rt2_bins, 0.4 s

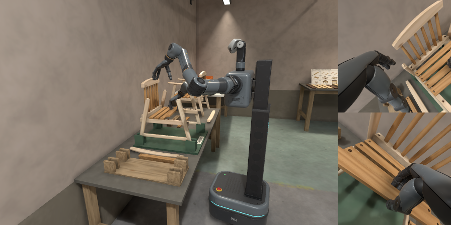R 558 78 260, 0 1 -100, 99 17 0, 31, tips 16 22 123, 26 69 125, 6 69 124, -15 69 121. L 530 294 549, 0 0 -100, -100 0 0, 96, tips 17 13 122, 29 -106 123, 6 -107 125, -18 -107 121. Base. Camera -181 1557 703, 45 -85 -27, -89 -46 -4

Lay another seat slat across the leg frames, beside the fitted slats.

0 127 128 124 129 125 126 212 128 128 128 128 128 128 128 128 128 128 128 128 128 128 128 128 128 128 0 128 128 128 128 128 128 128 128 128 128 128 128 128 128 128
